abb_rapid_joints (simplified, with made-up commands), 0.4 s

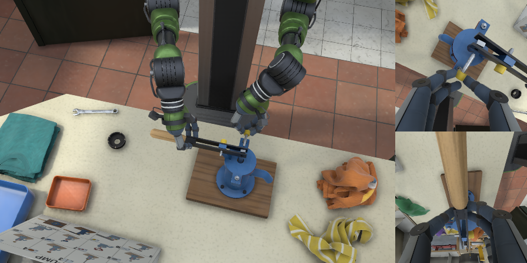R joints -16 6 106 1 -67 -153, 552 -39 266, 4 32 -94, -100 6 -2, 16, tips 0 -17 145, 12 16 146, -12 16 146. L joints -6 -5 119 35 -83 119, 489 118 269, 21 -1 -98, 36 -93 9, 5, tips 0 11 145, 12 -16 147, -12 -6 144. Torso joints 831. Camera 1038 64 1277, -45 -8 -89, -18 98 1
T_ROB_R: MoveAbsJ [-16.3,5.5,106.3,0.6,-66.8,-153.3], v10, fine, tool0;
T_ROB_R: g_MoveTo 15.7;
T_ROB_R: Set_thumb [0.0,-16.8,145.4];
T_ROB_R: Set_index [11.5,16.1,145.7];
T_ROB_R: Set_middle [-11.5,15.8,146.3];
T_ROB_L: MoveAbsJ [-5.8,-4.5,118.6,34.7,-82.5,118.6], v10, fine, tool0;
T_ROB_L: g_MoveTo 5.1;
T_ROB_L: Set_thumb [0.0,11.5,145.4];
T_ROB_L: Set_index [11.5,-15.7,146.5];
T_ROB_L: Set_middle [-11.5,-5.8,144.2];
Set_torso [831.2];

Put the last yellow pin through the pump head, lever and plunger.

T_ROB_R: MoveAbsJ [-15.9,5.4,106.3,1.2,-66.5,-153.4], v10, fine, tool0;
T_ROB_R: g_MoveTo 0.6;
T_ROB_R: Set_thumb [0.0,9.0,133.1];
T_ROB_R: Set_index [11.5,-5.4,135.2];
T_ROB_R: Set_middle [-11.5,-5.3,137.3];
T_ROB_L: MoveAbsJ [-6.5,-3.5,117.5,33.3,-80.5,121.7], v20, fine, tool0;
T_ROB_L: g_MoveTo 0.0;
T_ROB_L: Set_thumb [0.0,6.6,143.5];
T_ROB_L: Set_index [11.5,-5.7,142.5];
T_ROB_L: Set_middle [-11.5,-6.8,144.3];
